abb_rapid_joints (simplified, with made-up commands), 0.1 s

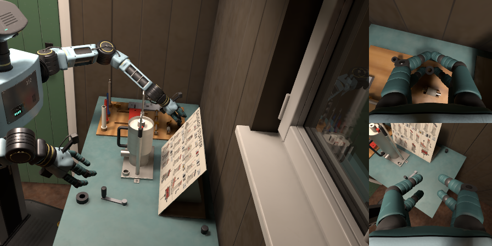R joints 83 74 -57 98 -70 75 -114, 535 -289 1147, 45 54 -71, 76 -64 0, 28, tips 19 -22 131, 19 22 131, -19 22 131, -19 -23 131. L joints 96 59 -123 75 -130 40 -12, 645 508 880, 60 38 -70, 53 -85 0, 0, tips 19 7 130, 19 -6 130, -19 -16 131, -19 13 131. Torso joints 676. Base. Camera 918 -950 1870, -14 81 -57, 96 26 13
T_ROB_R: MoveAbsJ [83.5,73.8,-57.2,97.8,-69.7,75.4,-114.0], v10, fine, tool0;
T_ROB_R: g_MoveTo 28.4;
T_ROB_R: Set_thumb [18.7,-22.2,130.9];
T_ROB_R: Set_index [18.6,22.3,130.8];
T_ROB_R: Set_middle [-18.6,22.2,130.8];
T_ROB_R: Set_ring [-18.6,-22.6,130.9];
T_ROB_L: MoveAbsJ [95.6,58.7,-122.6,74.8,-129.9,40.5,-11.9], v10, fine, tool0;
T_ROB_L: g_MoveTo 0.0;
T_ROB_L: Set_thumb [18.5,7.4,130.4];
T_ROB_L: Set_index [18.6,-5.7,130.3];
T_ROB_L: Set_middle [-18.6,-16.0,131.4];
T_ROB_L: Set_ring [-18.6,12.9,131.5];
Set_torso [675.9];
Set_base [0.0,0.0,0.0];

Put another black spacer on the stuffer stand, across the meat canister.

T_ROB_R: MoveAbsJ [83.4,73.9,-57.2,98.0,-69.7,75.2,-114.0], v10, fine, tool0;
T_ROB_R: g_MoveTo 28.6;
T_ROB_R: Set_index [18.6,22.4,130.7];
T_ROB_R: Set_middle [-18.6,22.9,131.0];
T_ROB_L: MoveAbsJ [105.6,66.2,-122.4,91.4,-131.7,50.4,-12.5], v800, fine, tool0;
T_ROB_L: Set_thumb [18.5,5.9,129.8];
T_ROB_L: Set_index [18.6,-2.5,128.9];
T_ROB_L: Set_middle [-18.6,-9.8,129.4];
T_ROB_L: Set_ring [-18.6,6.9,129.4];
Set_torso [677.0];
